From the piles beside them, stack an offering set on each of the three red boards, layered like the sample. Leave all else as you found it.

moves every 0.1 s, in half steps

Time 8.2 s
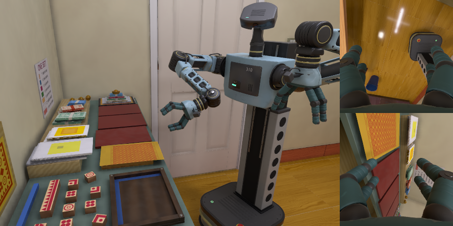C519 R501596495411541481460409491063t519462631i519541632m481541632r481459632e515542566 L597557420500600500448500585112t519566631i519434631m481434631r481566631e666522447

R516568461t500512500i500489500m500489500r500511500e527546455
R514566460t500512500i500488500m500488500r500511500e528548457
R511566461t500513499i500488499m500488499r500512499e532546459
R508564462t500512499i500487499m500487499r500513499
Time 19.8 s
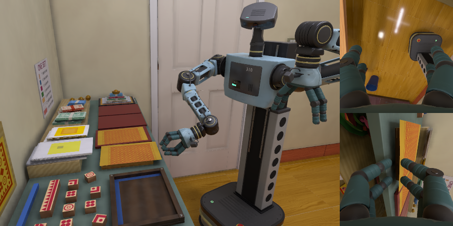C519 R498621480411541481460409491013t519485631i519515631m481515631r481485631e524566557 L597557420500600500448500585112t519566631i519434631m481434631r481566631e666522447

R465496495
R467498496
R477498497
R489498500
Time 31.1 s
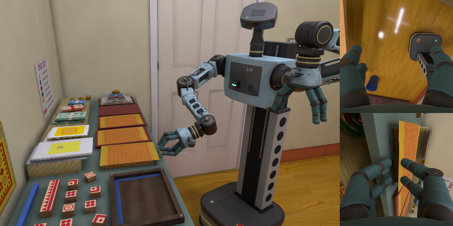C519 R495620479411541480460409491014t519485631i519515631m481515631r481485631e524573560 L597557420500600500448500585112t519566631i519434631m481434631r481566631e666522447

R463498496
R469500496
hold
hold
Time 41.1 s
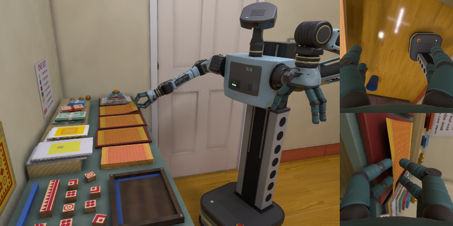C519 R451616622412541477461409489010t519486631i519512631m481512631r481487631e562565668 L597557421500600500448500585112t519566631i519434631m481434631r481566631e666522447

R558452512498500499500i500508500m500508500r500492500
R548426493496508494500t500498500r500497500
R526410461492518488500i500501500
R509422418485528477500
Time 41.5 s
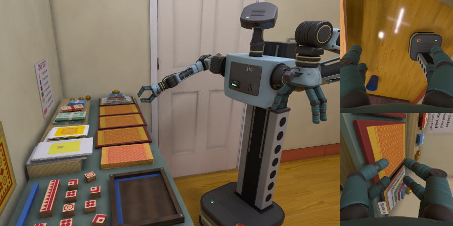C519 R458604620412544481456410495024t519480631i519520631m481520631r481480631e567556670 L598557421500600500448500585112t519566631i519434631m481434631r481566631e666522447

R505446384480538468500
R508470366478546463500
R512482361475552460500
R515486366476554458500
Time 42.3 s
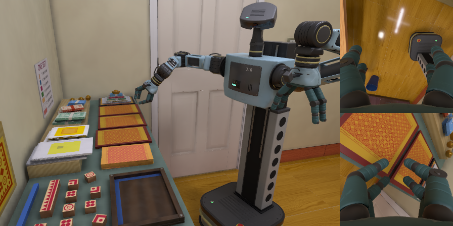C519 R461598579439579509434443550024t519480631i519520631m481520631r481480631e522549648 L597557420500600500448500585112t519566631i519434631m481434631r481566631e666522447

R511488382474554457500e414466369
R511488380474554457500
R510488377474554457500
R512486373472556457500
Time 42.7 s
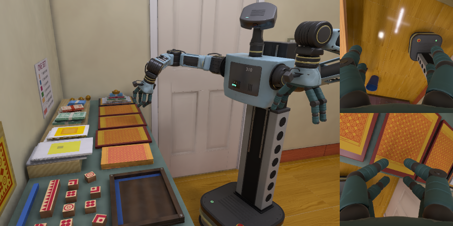C519 R463596561461591513442465573024t519480631i519520631m481520631r481480631e509544627 L597557420500600500448500585112t519566631i519434631m481434631r481566631e666522447

R511488371472554457500
R512488367473552459500
R510490366476548463500
R511490371478542468500e501500367
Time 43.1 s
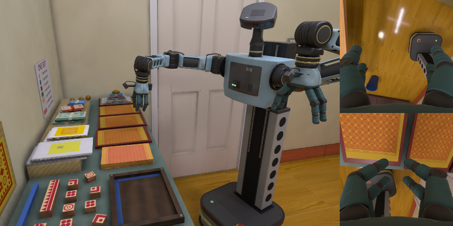C519 R465594536490599506465491593024t519480631i519520631m481520631r481480631e505544604 L597557420500600500448500585112t519566631i519434631m481434631r481566631e666522447

R510492383483534474500
R508494421487522484500
R504496458
hold
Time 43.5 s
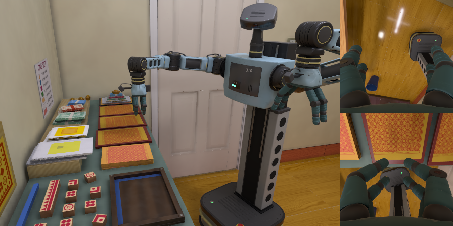C519 R467593523501600500476500597024t519480631i519520631m481520631r481480631e506544588 L597557420500600500448500585112t519566631i519434631m481434631r481566631e666522447

hold
hold
hold
hold
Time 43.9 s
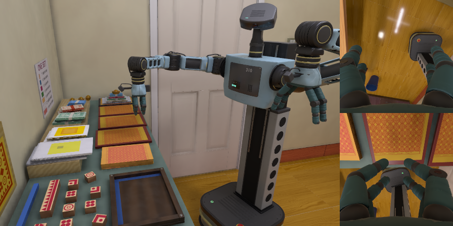C519 R466594522500600500476500597024t519480631i519520631m481520631r481480631e506544588 L597557420500600500448500585112t519566631i519434631m481434631r481566631e666522447

hold
R500500506
hold
hold
hold
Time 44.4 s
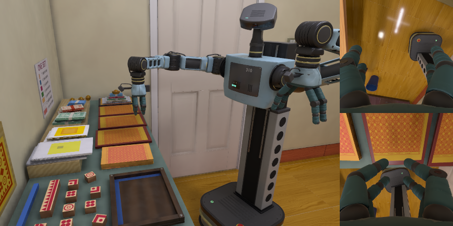C519 R466594523500600500476500597024t519480631i519520631m481520631r481480631e506544588 L597557420500600500448500585112t519566631i519434631m481434631r481566631e666522447

hold
Rt500496501i500504501m500504501r500496501
Rt500477503i500523503m500523503r500477503
Rt500450497i500550497m500550497r500450497
Rt500444489i500564484m500564484r500436484
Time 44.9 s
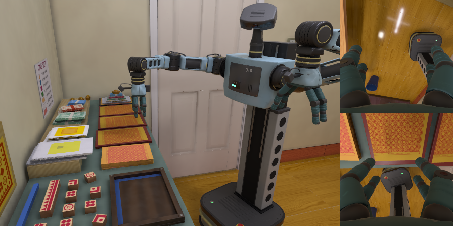C519 R466594523500600500476500597090t519445633i519551634m481551634r481449634e506544588 L597557420500600500448500585112t519566631i519434631m481434631r481566631e666522447

Rt500452480i500551481m500550481r500450481
R501498503t500472483i500533481m500532481r500468481
Rt500486489i500515489m500515489r500485489
hold
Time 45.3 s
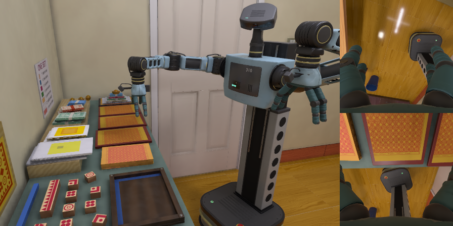C519 R466594523500600500476500597112t519409616i519593614m481592615r481409615e506544588 L597557420500600500448500585112t519566631i519434631m481434631r481566631e666522447

Rt500496497
hold
B504500501
B511500503
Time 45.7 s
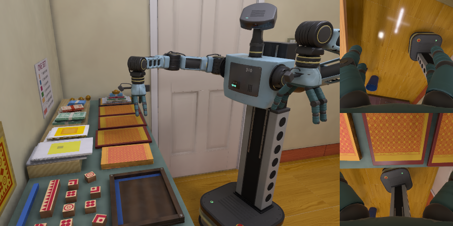C519 R466593523500600500476500597112t519405613i519594613m481594613r481407614e506544588 L597557420500600500448500585112t519566631i519434631m481434631r481566631e666522447

B520501505
B528502506
B536502508
B542502510
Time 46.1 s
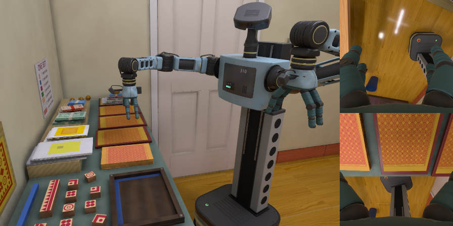C519 R456594512500600500474500597112t519405613i519594613m481594613r481407614e496544579 L589557412500600500446500584112t519566631i519434631m481434631r481566631e659522442

B548502511
B552503512
B555503513
B557503513
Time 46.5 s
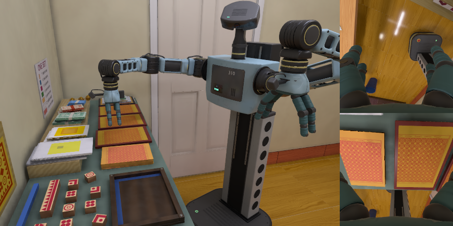C519 R439594493500600500471500596112t519405613i519594613m481594613r481407614e478544563 L576557398500600500443500582112t519566631i519434631m481434631r481566631e645522431

B558503513
B557503513
B554503513
B550503512
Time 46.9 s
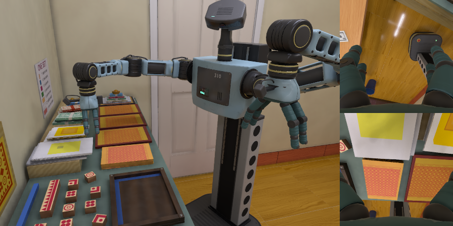C519 R422594472500600500467500594112t519405613i519594613m481594613r481407614e458544544 L563557383500600500440500580112t519566631i519434631m481434631r481566631e630522418

B545502511
B540502509
B533502507
B525501506
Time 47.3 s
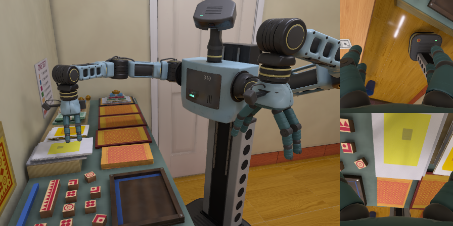C519 R412594459500600500465500594112t519405613i519594613m481594613r481407614e444544529 L555557373500600500438500578112t519566631i519434631m481434631r481566631e620522409

B517500504
B508500502
hold
hold
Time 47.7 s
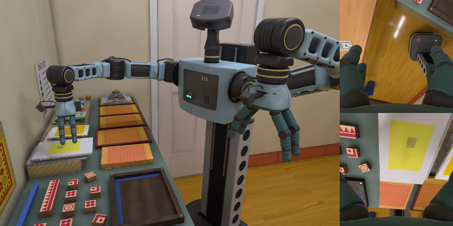C519 R409593456500600500464500593112t519405613i519594613m481594613r481407614e441544526 L553557371500600500437500578112t519566631i519434631m481434631r481566631e618523406

hold
hold
hold
hold
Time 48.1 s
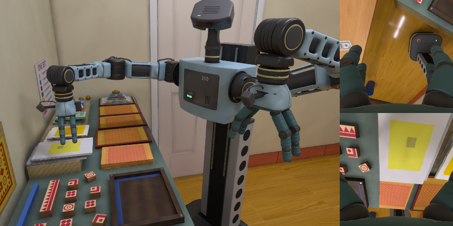C519 R409594455500600500464500593112t519405613i519594613m481594613r481406614e441544525 L553557370500600500437500578112t519566631i519434631m481434631r481566631e617522406

hold
R497502507500466500500t500503502i500498502m500497502r500503502
R492506510500430500500t500512508i500489508m500488508r500506504
R487510510500404500500m500494504r500506504
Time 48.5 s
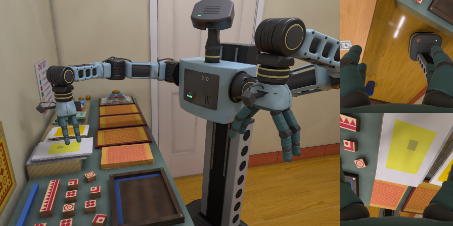C519 R409594456500600500450500587112t519410616i519592615m481590616r481410616e441545526 L553557371500600500437500578112t519566631i519434631m481434631r481566631e618522406

R487508510500394500500t500505503i500496502m500494503r500506503
R490506509500392500500t500503501i500497501m500496502r500505503
R492506510500392500500i500500499m500498502r500502502e501500498
R493506508500392500500t500506503i500494504m500494504r500506504
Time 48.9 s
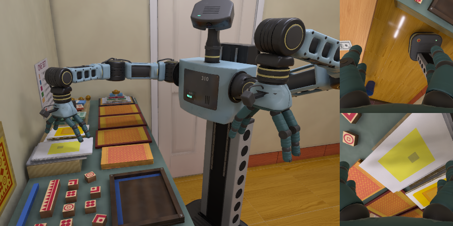C519 R407596457500600500409500542112t519418621i519585620m481583620r481416620e441546526 L553557371500600500437500578112t519566631i519434631m481434631r481566631e617522406

R493506508499392502500t500499500i500498501m500499500r500501500
R493506508499392502500m500500499
R494506509500392500500
R494508509500392500500
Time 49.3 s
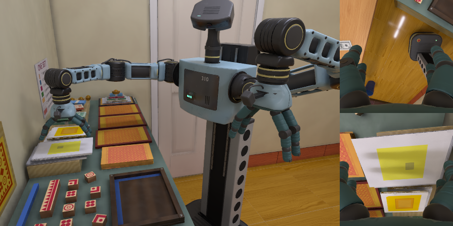C519 R406597458500600500403500474112t519417621i519582621m481581621r481418621e440546526 L553557371500600500437500578112t519566631i519434631m481434631r481566631e617522406

R495508507500392500500e500500496
R493508506500392500500r500499500
R493506506500392500500
R495508507500392500500
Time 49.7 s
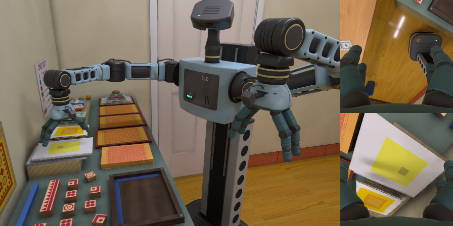C519 R405598458500600500431500428112t519417621i519582621m481581621r481417621e440547527 L553557371500600500437500578112t519566631i519434631m481434631r481566631e617522406

R494510509500392500500
R494510509500392500500
R493512508500394500500e501500496
R493518506500400500500e501506496
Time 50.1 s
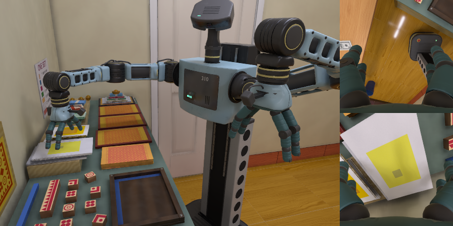C519 R403600459500600500493500400112t519417621i519582621m481581621r481417621e440548527 L553557371500600500437500578112t519566631i519434631m481434631r481566631e617522406

R493524506500414500500e503508499
R496520505500442500500
hold
hold
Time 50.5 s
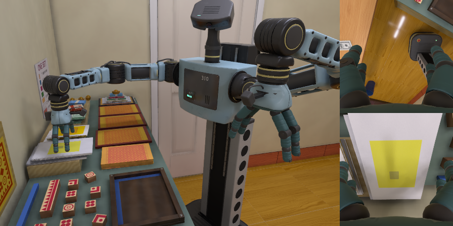C519 R402603460500600500525500403112t519417621i519582621m481581621r481417621e440549527 L553557371500600500437500578112t519566631i519434631m481434631r481566631e618522406

hold
hold
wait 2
R499514502499498502500
R499530502
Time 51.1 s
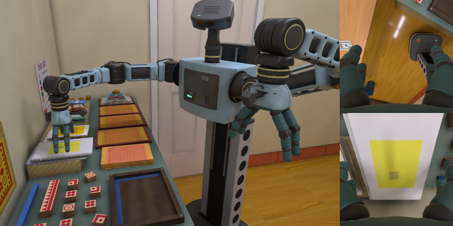C519 R402604460500600500526500403112t519417621i519582621m481581621r481417621e440549527 L553557371500600500437500578112t519566631i519434631m481434631r481566631e618522406

R499538504
R499534504
R501522503
R501510503
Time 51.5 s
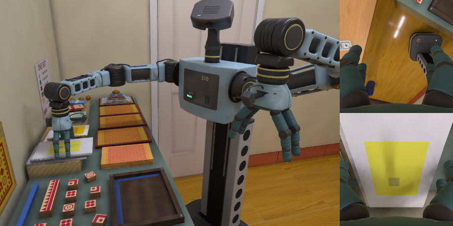C519 R402610460500600500526500403112t519417621i519582621m481581621r481417621e440552527 L553557371500600500437500578112t519566631i519434631m481434631r481566631e618522406

hold
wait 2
R499498502t500511507i500488508m500489508r500511507
hold
R499498502t500508505i500493505m500493505
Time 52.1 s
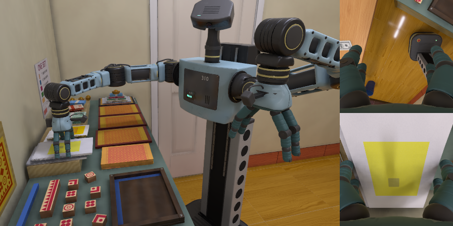C519 R402610460500600500526500403112t519424626i519575626m481575626r481424625e440552527 L553557371500600500437500578112t519566631i519434631m481434631r481566631e618522406

Ri500499501m500498501r500504502
Rt500505502i500494502m500494502r500506502
Rt500507503i500490504m500490504r500509504
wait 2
R499496502
R500488504
R509470514
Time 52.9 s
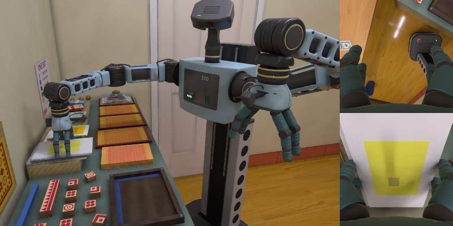C519 R402609460500600500526500404112t519426627i519574626m481574627r481426626e440552526 L553557371500600500437500578112t519566631i519434631m481434631r481566631e618522406

R520454530
R544456556
R564468583e482486611
R577484604e487492630
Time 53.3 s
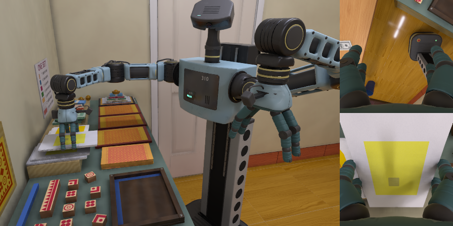C519 R406604465499600500526500403112t519426627i519574626m481574627r481426626e437549538 L553557370500600500437500578112t519566631i519434631m481434631r481566631e618522406

R582494612e498496635
R586500614e507502628
R588502615e518500623
R589502613
